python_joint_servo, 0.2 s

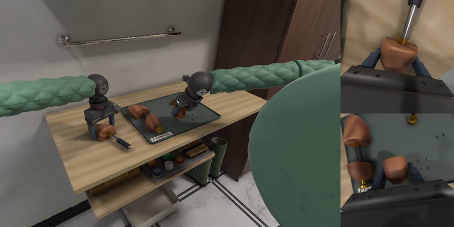R joints 108 51 -107 121 -111 66 66, 767 -180 66, 52 9 -85, 17 -99 0, 56. L joints 106 38 -110 100 100 -78 87, 806 155 14, 1 0 -100, -48 88 0, 83. Torso joints 462. Base. Camera 58 206 546, 77 -37 -52, -41 -91 4
right.servo_j([1.886, 0.890, -1.869, 2.103, -1.942, 1.155, 1.149])
right.gripper.move(0.056)
left.servo_j([1.855, 0.669, -1.923, 1.737, 1.747, -1.357, 1.515])
left.gripper.move(0.083)
torso.move(0.462)
base.move(0.000, 0.000, 0.000)

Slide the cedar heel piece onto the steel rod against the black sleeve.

right.servo_j([1.914, 0.873, -1.837, 2.126, -1.895, 1.185, 1.144])
right.gripper.move(0.050)
left.servo_j([1.854, 0.669, -1.924, 1.736, 1.747, -1.357, 1.515])
left.gripper.move(0.073)
